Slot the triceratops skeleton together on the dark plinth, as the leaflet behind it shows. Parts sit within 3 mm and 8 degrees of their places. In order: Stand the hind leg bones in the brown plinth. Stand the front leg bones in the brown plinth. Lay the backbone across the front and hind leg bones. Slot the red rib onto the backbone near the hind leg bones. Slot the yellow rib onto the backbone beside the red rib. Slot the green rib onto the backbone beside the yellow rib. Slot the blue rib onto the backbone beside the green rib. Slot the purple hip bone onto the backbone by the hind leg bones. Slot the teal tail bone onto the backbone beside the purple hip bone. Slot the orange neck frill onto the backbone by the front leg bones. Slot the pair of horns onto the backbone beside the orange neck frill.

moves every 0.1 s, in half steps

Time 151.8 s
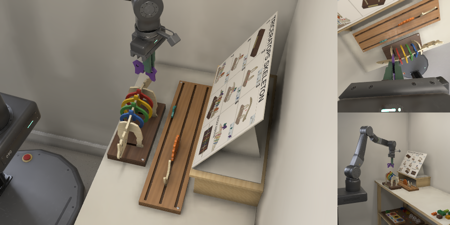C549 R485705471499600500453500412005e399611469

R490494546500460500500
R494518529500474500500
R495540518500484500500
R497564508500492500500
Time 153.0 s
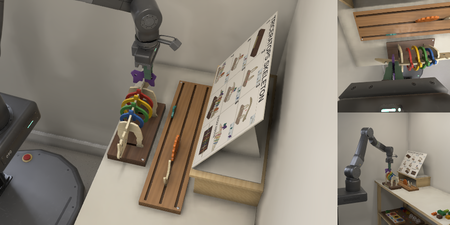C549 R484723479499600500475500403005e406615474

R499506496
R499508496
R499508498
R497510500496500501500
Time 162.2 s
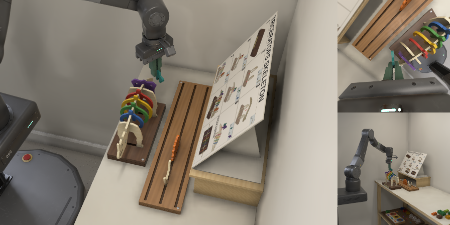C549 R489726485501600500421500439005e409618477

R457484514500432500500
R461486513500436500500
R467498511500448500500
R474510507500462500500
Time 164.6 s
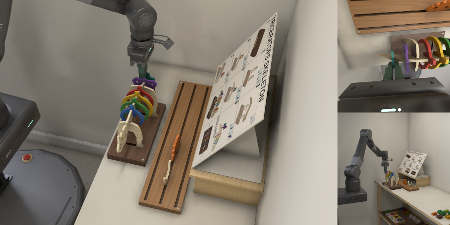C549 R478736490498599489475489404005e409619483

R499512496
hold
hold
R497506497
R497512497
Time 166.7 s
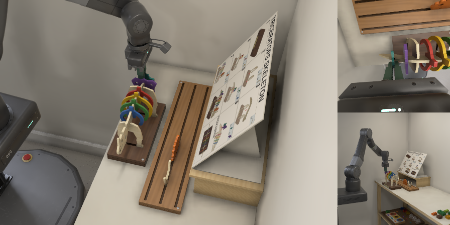C549 R478736489502600499475500403005e406617480

R496496493
R496498490
R495498488
R495500488500500500500
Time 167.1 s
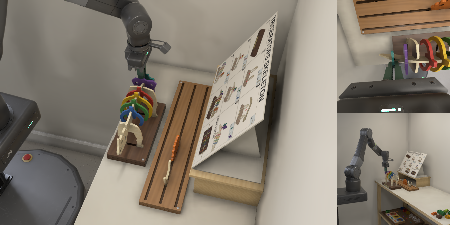C549 R478735488502600501475502403005e406616479

R495500488
R495502488498502501500
hold
hold
R496502493493502504500
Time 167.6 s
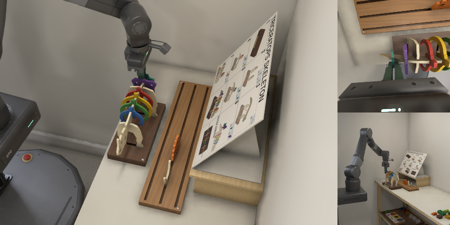C549 R478735488503600502475503403005e406616479

R499504498490502504500
R500506500487500503500
R500510500487500503500
R498512501490500504500
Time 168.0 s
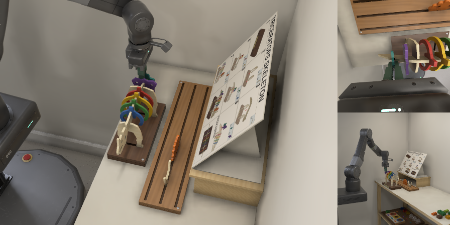C549 R478736489501600495475495403005e407618481

R498514501490500504500
R499514498491500502500
R499514498494500502500
R499512498
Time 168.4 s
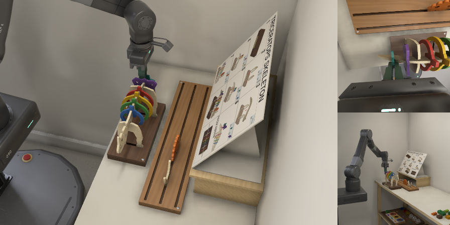C549 R478738489499599489475489404005e409620483

R499510498
R497508497
R497504497
R497502497
R496500495503500500500
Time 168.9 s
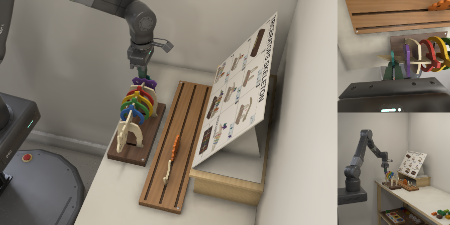C549 R478739489499599489475489404005e410620484

R496498495
hold
hold
R499500498500500500511
hold
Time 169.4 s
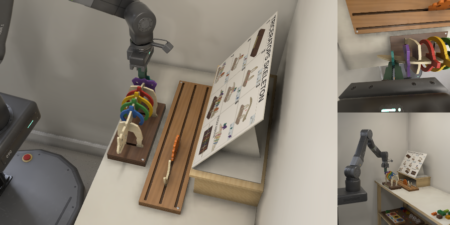C549 R478738489499600490475490404005e409620483

hold
hold
hold
hold
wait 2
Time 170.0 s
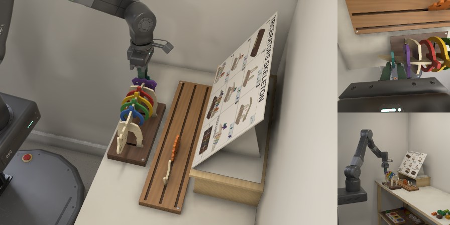C549 R478739489499600490475490404016e410620483

R497478500
R497454500500502500506
R497432497
R498426494500504500500
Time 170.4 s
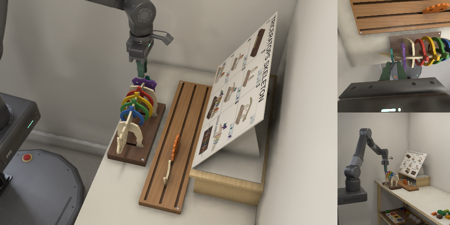C549 R478728489499600490474490404022e406617481

R495438486502510499500
R493456477502520499500
R490472461503532500500
R489484448503542500500
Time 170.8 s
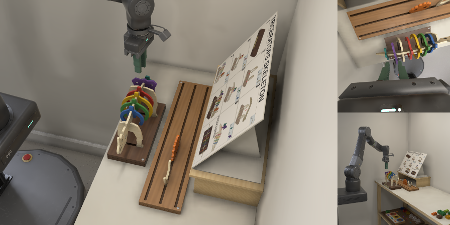C549 R477720483498600492457492410022e400613477

R487492434503554500500
R484498424503564497500
R483498417503570497500
R483498414503572497500
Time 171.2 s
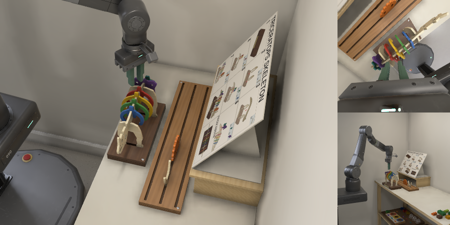C549 R474719467496600496420495440022e398611470

R483498414502572496500
R483498414502572496500
R484498415502572496500
R485500420502568496500
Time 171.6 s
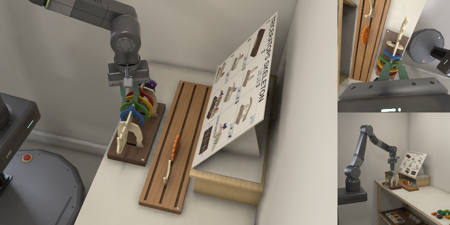C549 R471720451497600499402497482022e396609462

R486504432499558496500
R488510444499548496500
R493522458499536498500
R495534470499524498500
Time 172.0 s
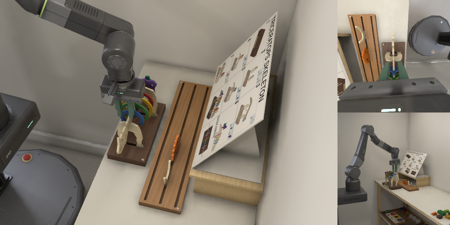C549 R469723438500600500402500521022e396609457

R495552483499514498500
R496564493
R499558498
R498542501
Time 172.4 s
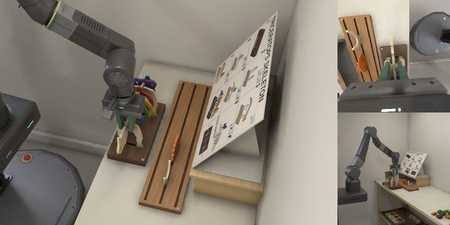C549 R469734436500600500403500525022e403613456

R497520500
R497506500
hold
hold
R500498506
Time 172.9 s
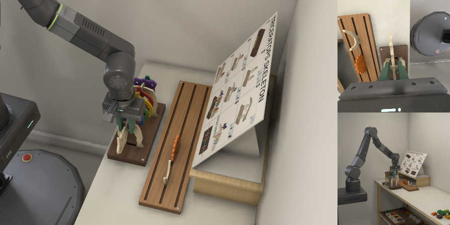C549 R468737436500600499403500525022e405614456

R501500510
R501500510
R501498507
R500498506
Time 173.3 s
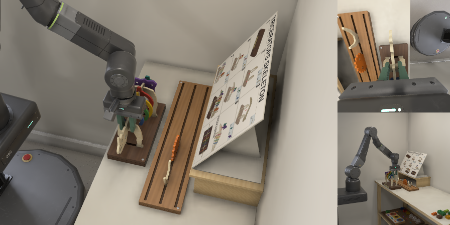C549 R469737438500600499403500525022e405614457

R500498506
hold
R498498504
hold
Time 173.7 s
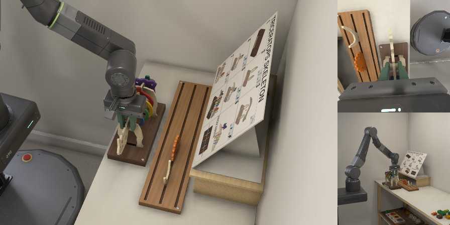C549 R469737439500600499403500525022e405614457

hold
hold
R497498497503500500500
R496498493
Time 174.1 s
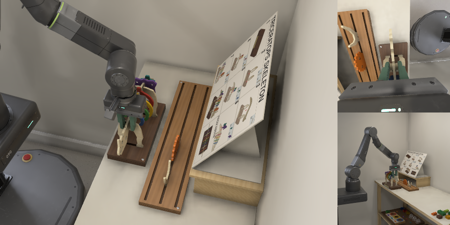C549 R469737438500600500403500525022e405614457

R496496490
R495494491
hold
R497498497
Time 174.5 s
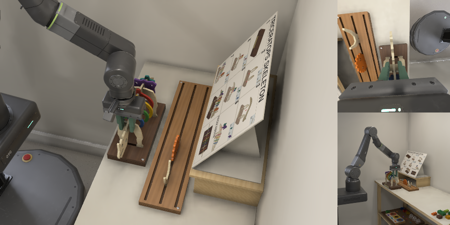C549 R469737437500600501403500525022e405614456

hold
hold
R497482500500500500504
R498464501
R506460500
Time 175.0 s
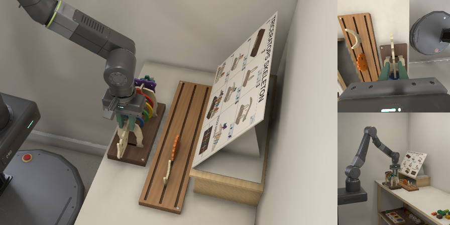C549 R469733437500600501403500525022e402612456

R517468498
R534484497
R547500496
R563518496
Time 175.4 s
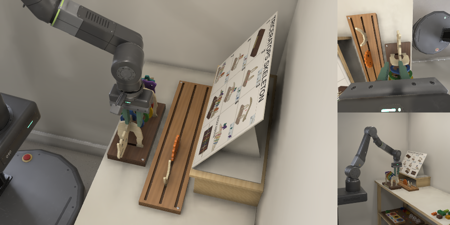C549 R476729436500600501403500525026e405614456

R577530494
R586538491499500498500
R587540493
R580538494
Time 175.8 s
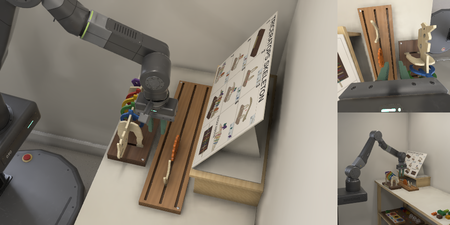C549 R491736435500600500403500525026e421624455

R567532494
R546524495
R527518498
R510510499
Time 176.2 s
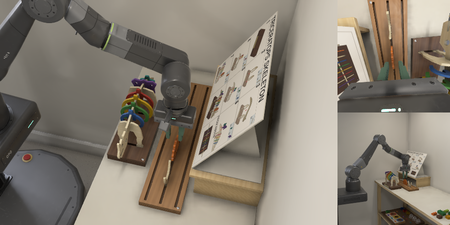C549 R504743434500600500403500525026e430633454

R503502500
hold
hold
R497514500
R497530500
